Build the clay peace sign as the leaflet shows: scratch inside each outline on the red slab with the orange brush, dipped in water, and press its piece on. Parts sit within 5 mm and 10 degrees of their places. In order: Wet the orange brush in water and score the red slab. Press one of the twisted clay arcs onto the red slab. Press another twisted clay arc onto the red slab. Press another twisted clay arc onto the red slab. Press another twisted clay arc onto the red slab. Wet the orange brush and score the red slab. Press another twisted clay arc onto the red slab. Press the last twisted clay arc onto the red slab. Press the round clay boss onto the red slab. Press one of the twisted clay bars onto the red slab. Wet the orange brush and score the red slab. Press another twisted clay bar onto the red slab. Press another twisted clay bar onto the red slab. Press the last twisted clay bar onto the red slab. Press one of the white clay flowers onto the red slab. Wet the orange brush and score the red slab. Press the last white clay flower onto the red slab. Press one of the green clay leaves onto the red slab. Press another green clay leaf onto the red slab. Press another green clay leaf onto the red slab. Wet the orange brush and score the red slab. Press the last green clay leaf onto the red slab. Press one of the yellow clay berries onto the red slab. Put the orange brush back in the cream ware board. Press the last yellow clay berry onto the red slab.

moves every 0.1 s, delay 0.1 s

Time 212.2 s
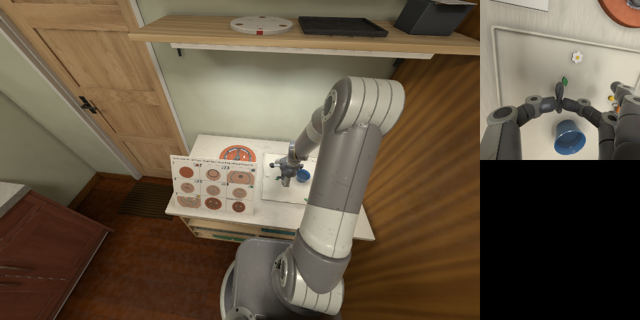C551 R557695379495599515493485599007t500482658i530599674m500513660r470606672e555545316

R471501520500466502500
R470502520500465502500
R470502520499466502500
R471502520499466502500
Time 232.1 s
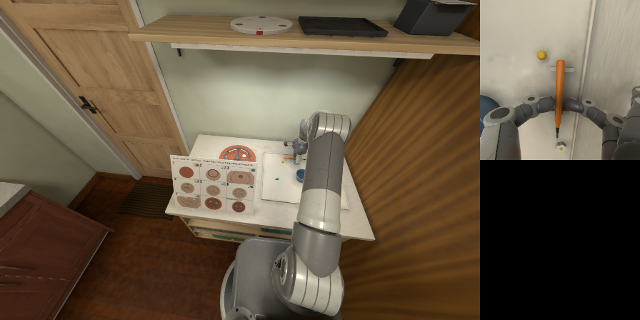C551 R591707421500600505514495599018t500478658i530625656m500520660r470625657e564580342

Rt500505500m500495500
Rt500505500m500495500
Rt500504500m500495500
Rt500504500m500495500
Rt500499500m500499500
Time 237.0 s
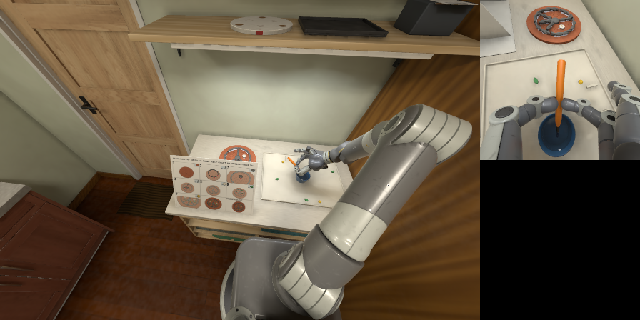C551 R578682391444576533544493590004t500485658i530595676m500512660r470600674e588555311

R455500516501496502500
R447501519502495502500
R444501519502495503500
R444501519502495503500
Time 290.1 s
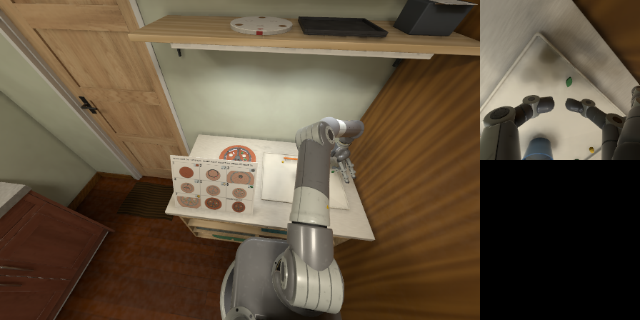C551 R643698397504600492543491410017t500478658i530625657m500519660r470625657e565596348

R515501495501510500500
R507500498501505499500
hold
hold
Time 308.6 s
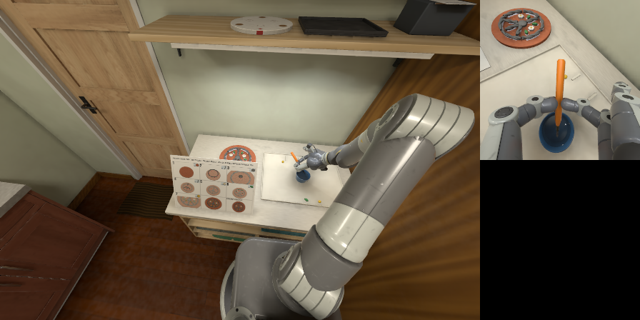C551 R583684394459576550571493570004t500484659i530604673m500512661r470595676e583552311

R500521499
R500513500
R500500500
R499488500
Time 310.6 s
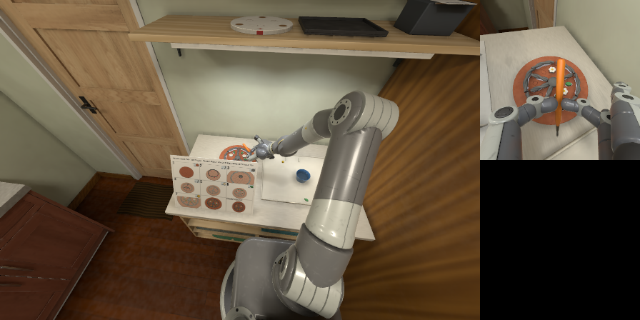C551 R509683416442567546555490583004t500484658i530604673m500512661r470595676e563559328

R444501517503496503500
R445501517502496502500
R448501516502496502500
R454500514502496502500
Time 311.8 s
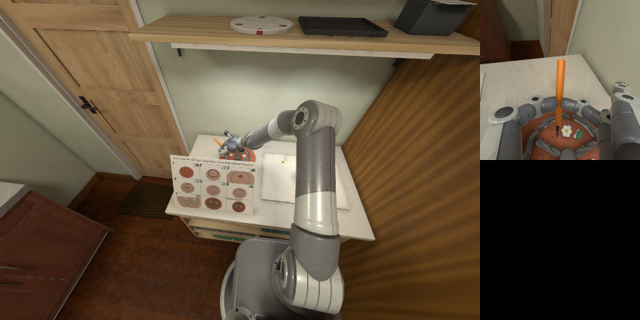C551 R471684428433561543547489588004t500484658i530604673m500512661r470595676e550569339

R500504500
R500509500
R500513500
R500515500
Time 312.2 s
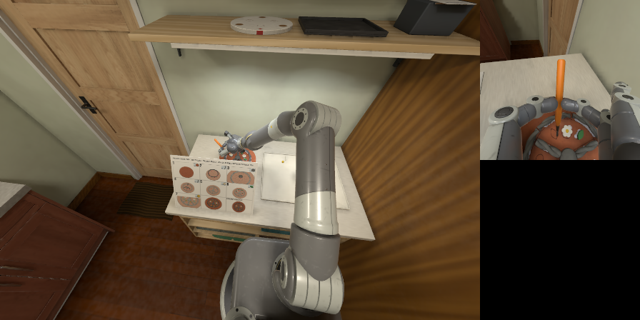C551 R471687428433561543547489588004t500484658i530604673m500512661r470595676e551572341

R500513500
R500510500
R497505499
R495503499500500500500
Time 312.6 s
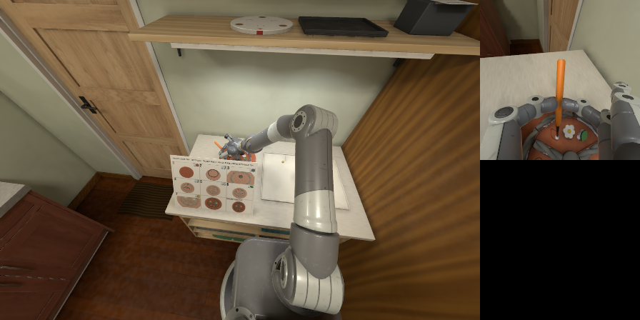C551 R471691428433561543547489588004t500484658i530604673m500512661r470595676e551575342

R492502499
R490501499
R491500499
R493498499
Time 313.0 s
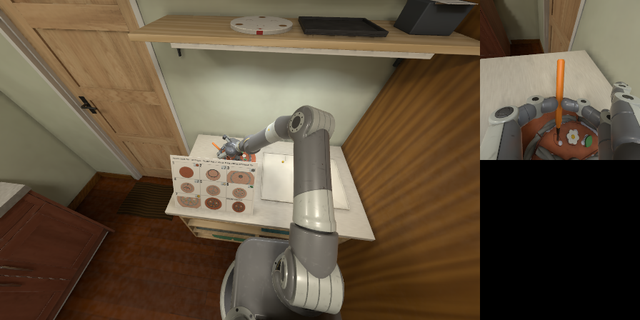C551 R467692427433561543546489588004t500484658i530604673m500512661r470595676e549576343

R496493500
R499489499
R504487495
R510489490
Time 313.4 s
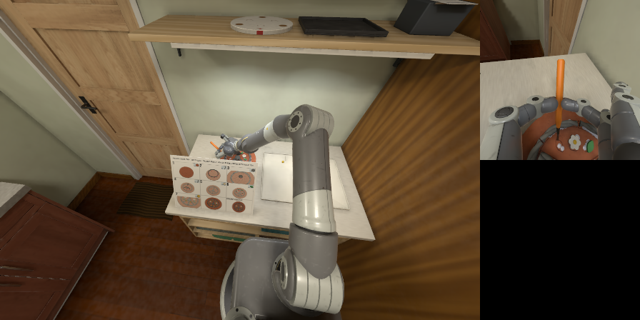C551 R466689427433561543547489588004t500484658i530604673m500512661r470595676e549573341

R517493484
R520499479
R517505482
R510510488
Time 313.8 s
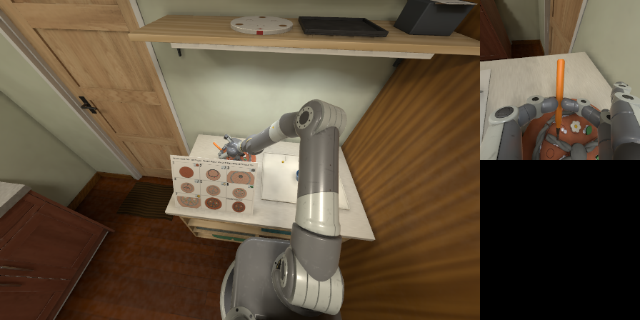C551 R473687420433561543547489588004t500484658i530604673m500512661r470595676e554568338

R505513495
R501513498
R499508497
R498502496
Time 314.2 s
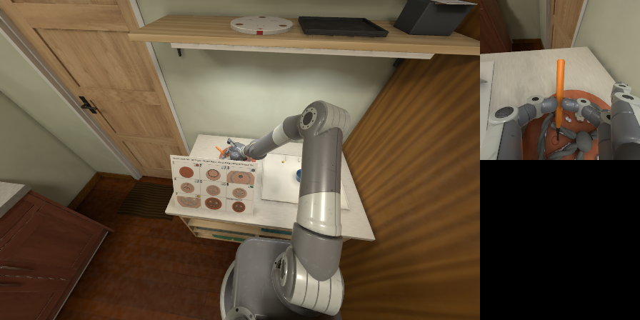C551 R475692417433561543546489588004t500484658i530604673m500512661r470595676e555571339

R498500496
R498500496
R498500496
R498499496
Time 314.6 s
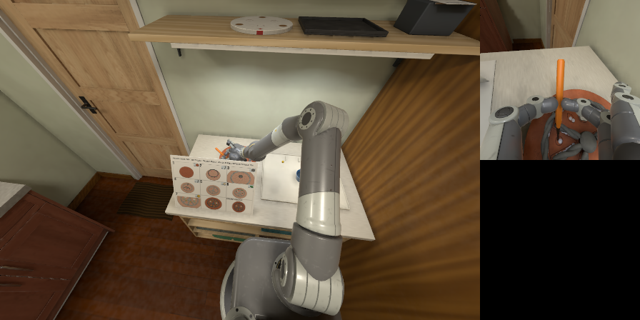C551 R474692415433561543546489588004t500484658i530604673m500512661r470595676e554570339

R498494498
R500490499
R505488500
R512488500
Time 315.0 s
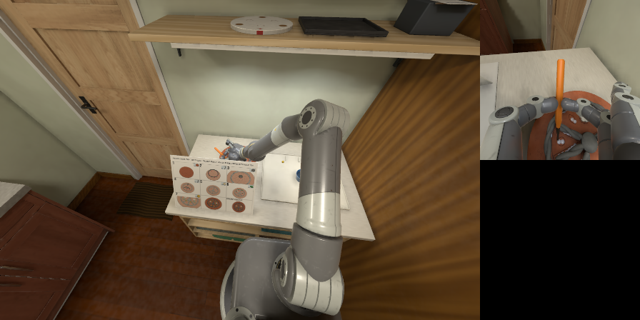C551 R474689415433561543547489588004t500484658i530604673m500512661r470595676e555567337

R521492501e516495494
R527498501
R522505501
R513511501
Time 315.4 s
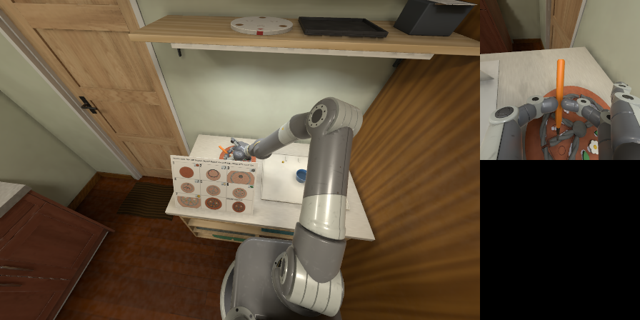C551 R483687415433561543547489588004t500484658i530604673m500512661r470595676e560566335

R505513501
R502512500
R501507501
R501502503
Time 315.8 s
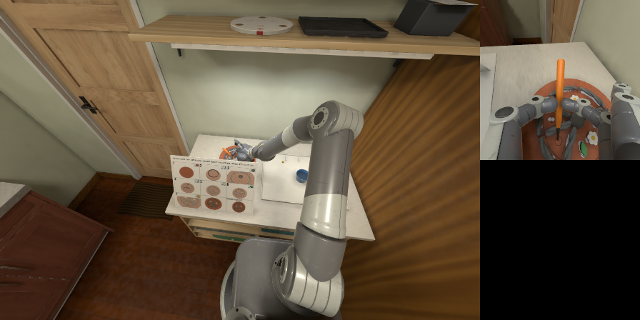C551 R485692415433561543546489588004t500484658i530604673m500512661r470595676e562570337

R501500505
R501501506
R501501505
R501499504
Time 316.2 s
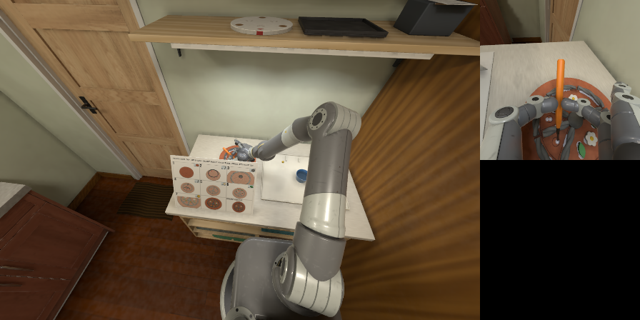C551 R486693417433561543546490588004t500484658i530604673m500512661r470595676e561571338

R501494502
R500489501
R498482502
R496478505
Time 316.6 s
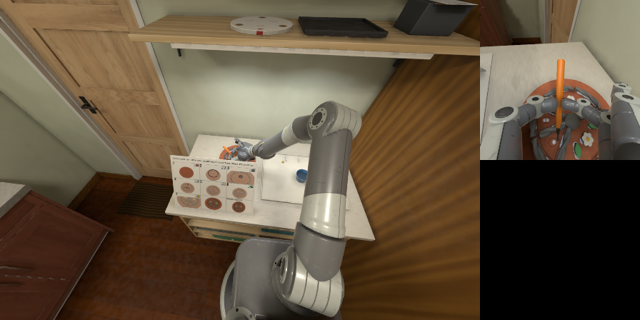C551 R486689418433561543547489588004t500484658i530604673m500512661r470595676e561567336

R491480512
R487485518
R488491517
R492495511
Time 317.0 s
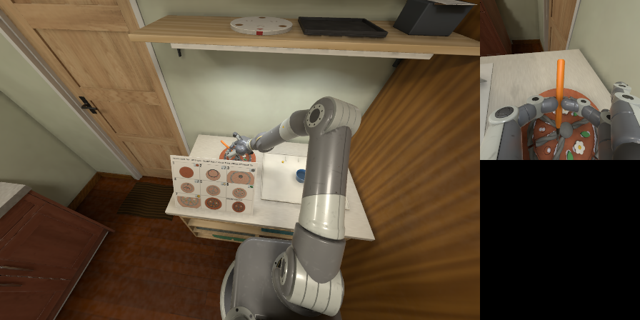C551 R482681424433561543546490588004t500484658i530604673m500512661r470595676e555565335

R497497505
hold
R500500500501500500500
hold
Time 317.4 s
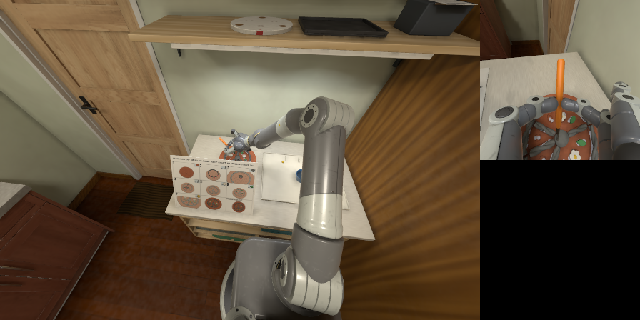C551 R480680426433561543546489588004t500484658i530604673m500512661r470595676e555565336

hold
hold
R502502495
R505506489
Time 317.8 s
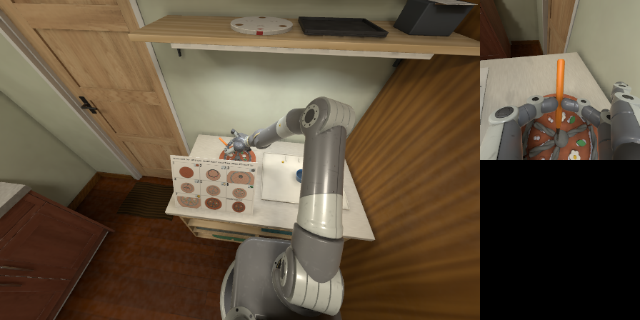C551 R481681426433561543546489588004t500484658i530604673m500512661r470595676e555565336

R509510481
R511514475
R508517480
R505519488t500512492i500504497m500480487r500499500
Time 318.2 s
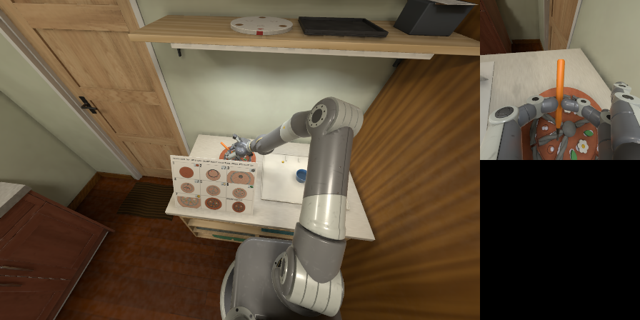C551 R484686417433561543547489588004t500484658i530604673m500512661r470595676e561566335

R502518494
R501514498
R500507502
R500502504
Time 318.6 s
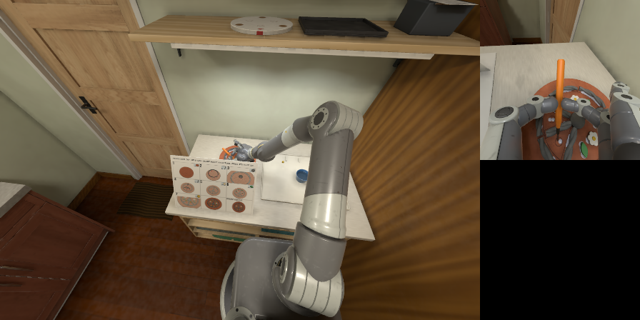C551 R485692415433560543546489588004t500484658i530602674m500512661r470594676e562570337

R501500505
R501500505
R501500505
R501499505
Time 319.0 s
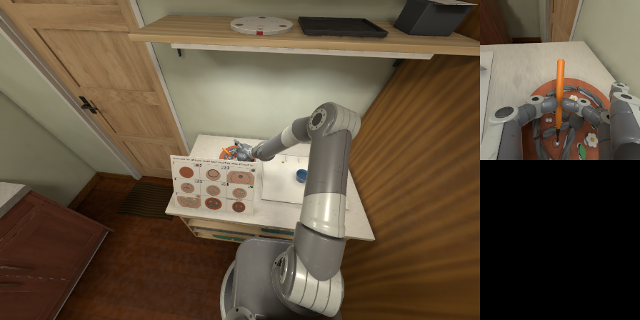C551 R485693417433561543546489588004t500484658i530602674m500512661r470594676e562571338

R500493502
R501485501
R505477502
R509474503
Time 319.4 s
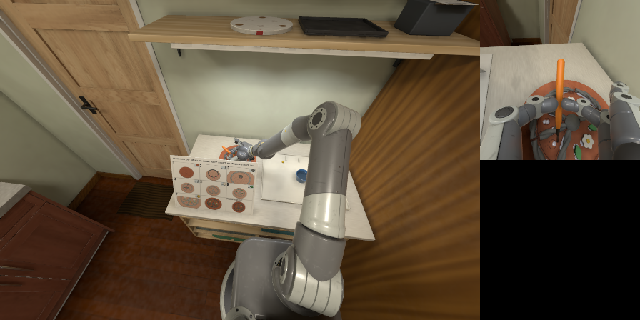C551 R486688418433560543546489588004t500484658i530602674m500512661r470594676e561567335

R512479504
R512487505
hold
R502499501
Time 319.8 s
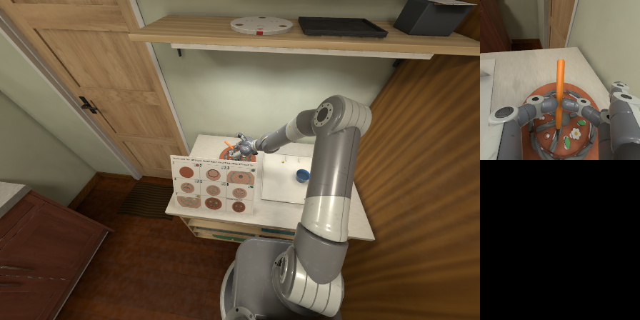C551 R491680420433561543547489588004t500484658i530602674m500512661r470594676e561562332

hold
hold
hold
R497503497
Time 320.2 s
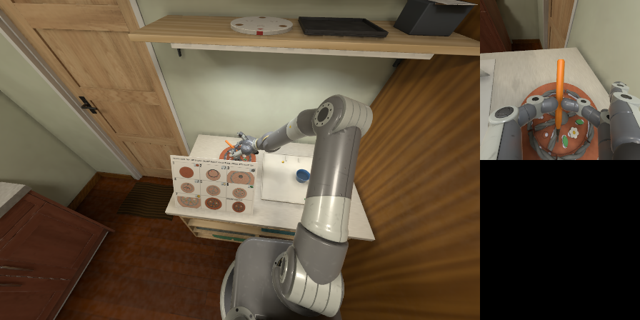C551 R491680420433561543546489588004t500484658i530602674m500512661r470594676e561562332

R493507494
R488512491
R485516489
R488519491
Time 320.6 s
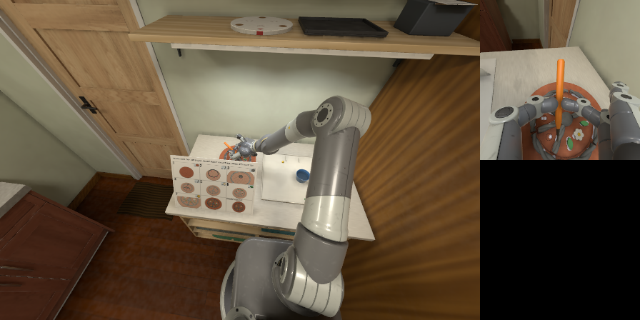C551 R487684417433560543546489588004t500484658i530602674m500512661r470594676e561565334

R495519495
R499515498
R500512500e504510505
R500507501
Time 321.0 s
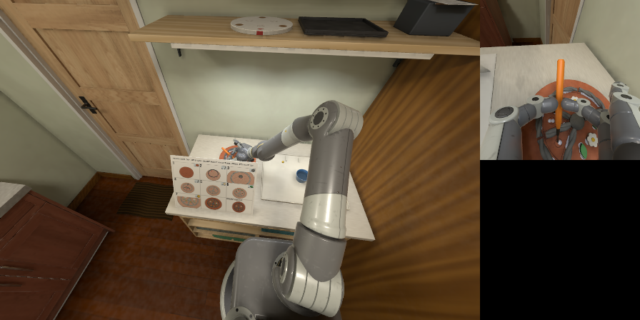C551 R485692415433561543546489588004t500484658i530602674m500512661r470594676e562570337

R501502503
R501500505
R500500505
R501500505
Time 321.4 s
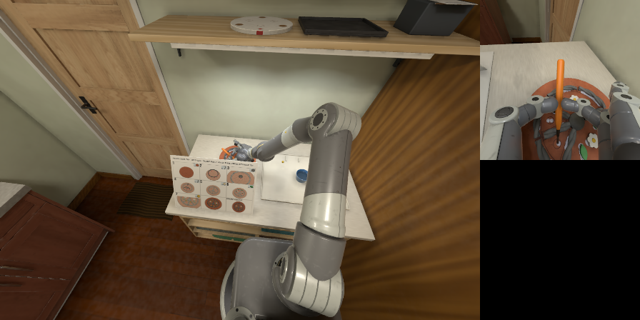C551 R485693417433561543546489588004t500484658i530602674m500512661r470594676e562571338

R501499504
R501493502
R501485501
R505476502
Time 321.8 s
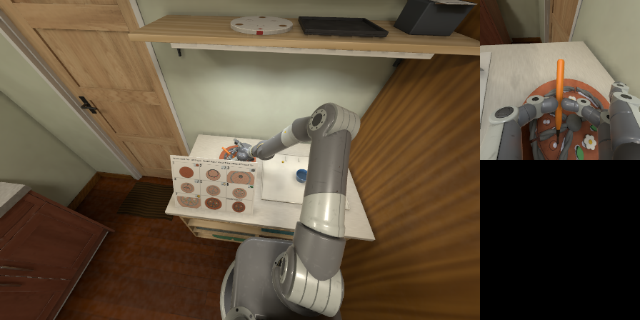C551 R485691418433561543546489588004t500484658i530602674m500512661r470594676e562569337

R509472504
R511478505
R511487504
R507495503
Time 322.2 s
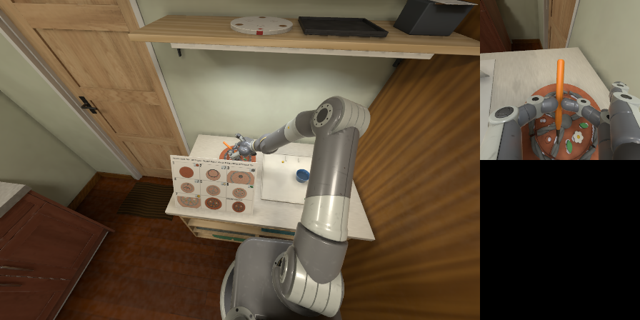C551 R489681420433561543547489588004t500484658i530602674m500512661r470594676e561563332

hold
R500500500
hold
hold
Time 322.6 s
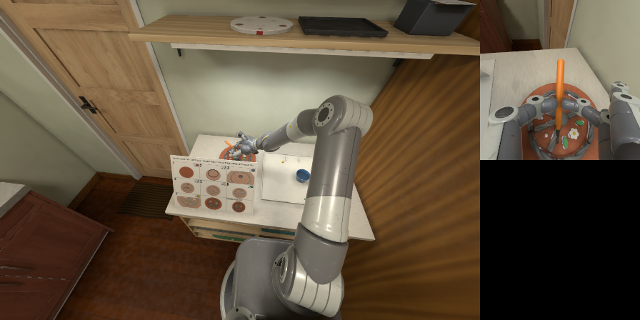C551 R490680421433561543546489588004t500484658i530602674m500512661r470594676e561563332

R497503497
R494507494
R490513491
R487518489
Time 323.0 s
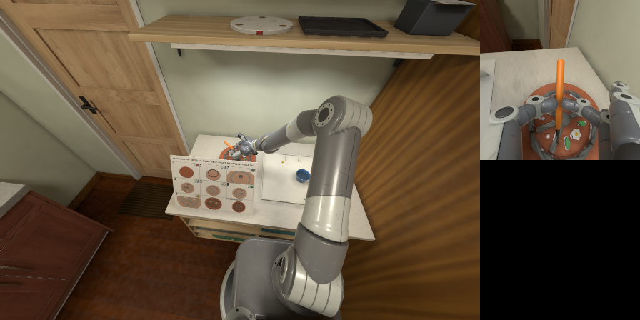C551 R489682419433560543546489588004t500484658i530602674m500512661r470594676e562564333

R490520490
R494518494
R498515497
R500512499
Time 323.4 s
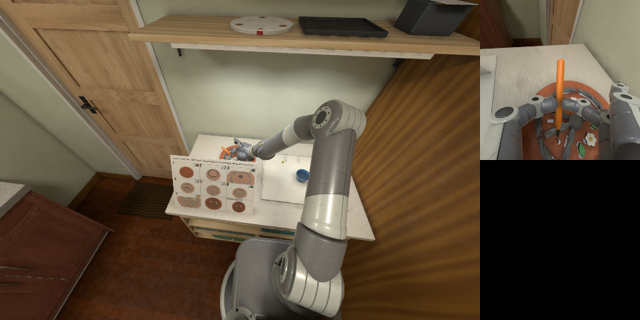C551 R485691415433560543546489588004t500484658i530602674m500512661r470594676e562569337

R500507498
R500502496
R500500495
R500499495
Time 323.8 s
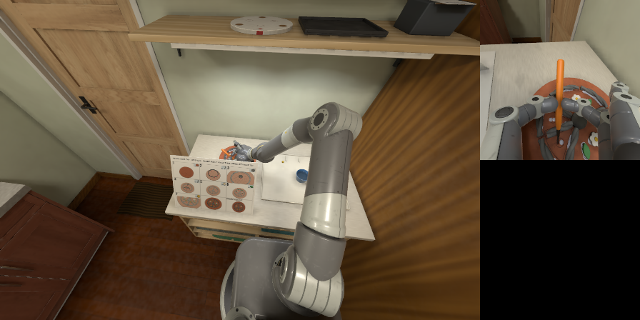C551 R485693414433561543546489588004t500484658i530602674m500512661r470594676e563570337

R499494498
R499489500
R495487503
R490488507
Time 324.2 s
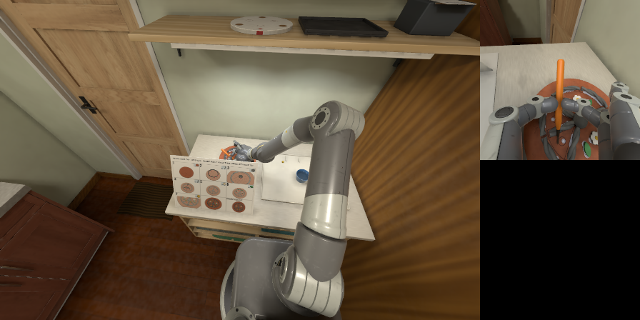C551 R484690414433561543547489588004t500484658i530602674m500512661r470594676e562567336

R479493516
R470498523e484512511
R466500525
R469500523
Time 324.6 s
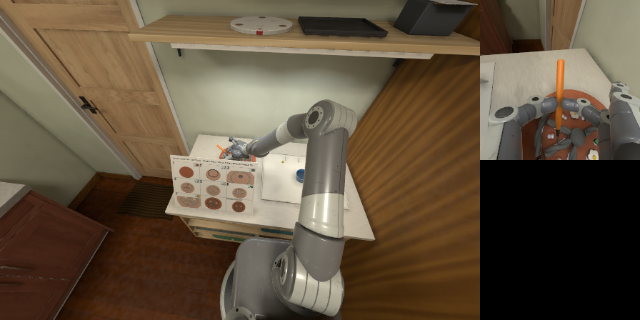C551 R474688421433561543546489588004t500484658i530602674m500512661r470594676e555571339

R478504516
R488510510
R496513505
R499512501
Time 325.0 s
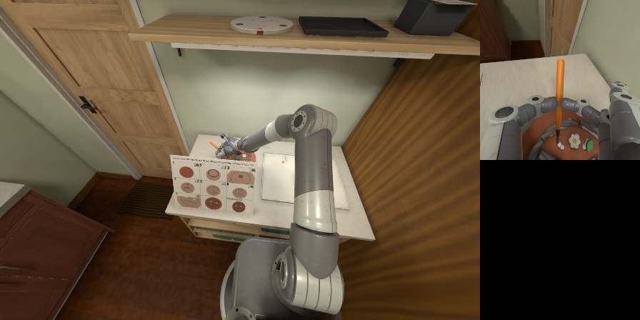C551 R466690428433561543546489588004t500484658i530602674m500512661r470594676e550577343

R498506500
R497502500
R496500499
R497499499
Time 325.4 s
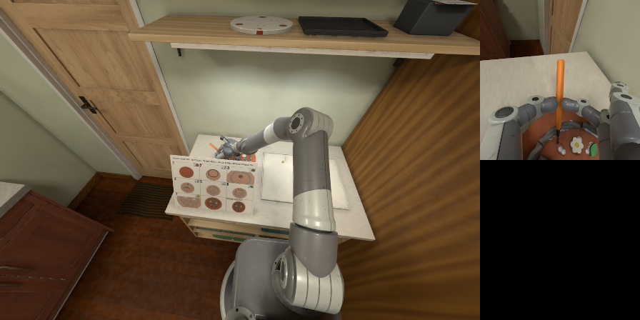C551 R465693428433561543546489588004t500484658i530602674m500512661r470594676e550578344

R497494499
R499488500
R501480499
R505475495
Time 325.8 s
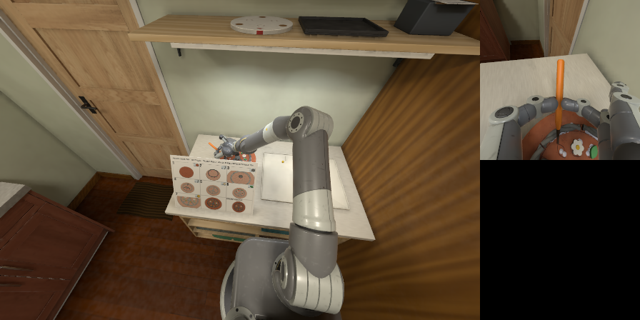C551 R464690427433561543546489588004t500484658i530602674m500512661r470594676e550574342

R511478488t500511493i500506496m500480486
R516485481
R514491483
R509495489
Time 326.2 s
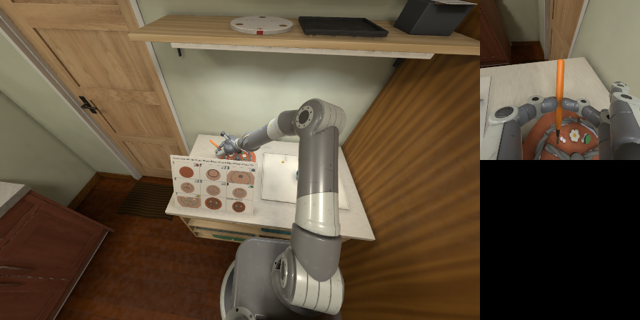C551 R469681422433561543547489588004t500484658i530602674m500512661r470594676e553565336

R504498495
R501499498
hold
hold
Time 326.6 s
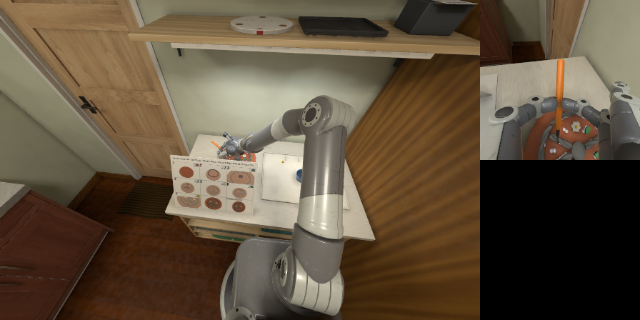C551 R470680419433561543547489588004t500484658i530603674m500512661r470594676e554564335

hold
R499503503500500502500
R498506507501500505500
R496510513502500508500
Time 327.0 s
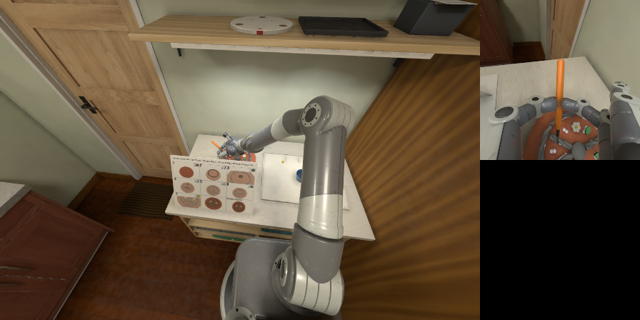C551 R470681420432559543547490588004t500484658i530603674m500512661r470594676e555567337

R495514517503500510500
R497517514503500508500
R498517508502500505500e509526511
R499514503
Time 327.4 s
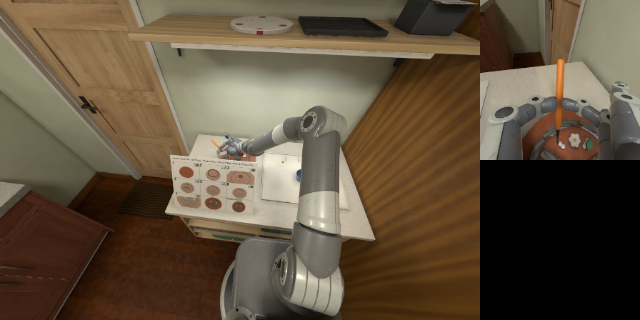C551 R468687426425549545547492588004t500484658i530603674m500512661r470594676e559580343

R500511501
R500506500
hold
R498500499
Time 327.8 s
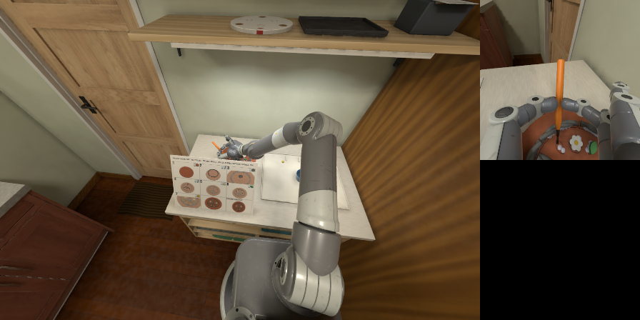C551 R468691427425548545548492588004t500484658i530603674m500512661r470594676e559583344

R496500499
R495500499
R495499499
R497494500
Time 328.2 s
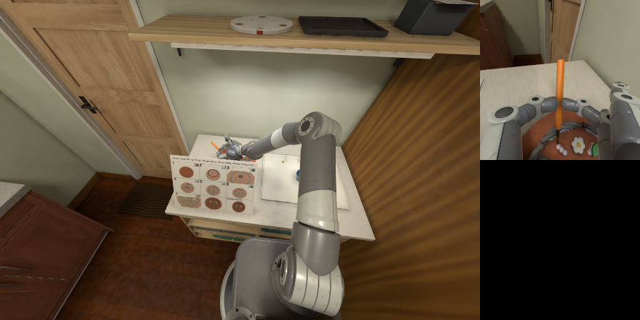C551 R466691426425548545548492588004t500484658i530603674m500512661r470594676e558583345

R500489500
R506487497
R513488493
R524493486
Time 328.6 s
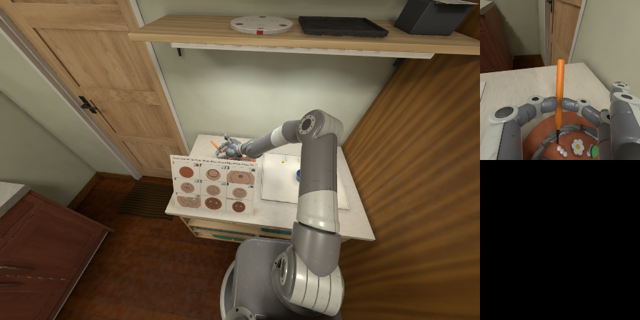C551 R468686425425548545548492588004t500484658i530603674m500512661r470594676e560578342

R534498481
R537500479
R534501480
R524506486
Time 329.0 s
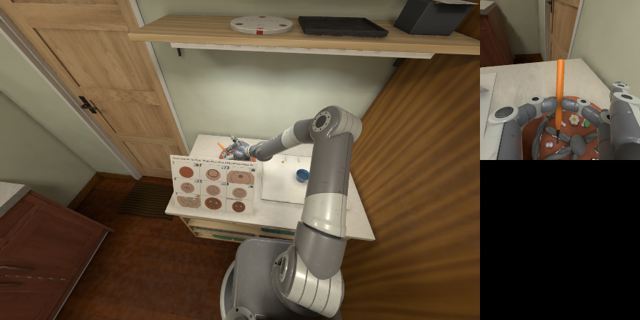C551 R482685417425548546548492587004t500484658i530603674m500512661r470594676e568573337

R514511492
R506514497500500500500e510511503
R501513499e506512505
R500508500
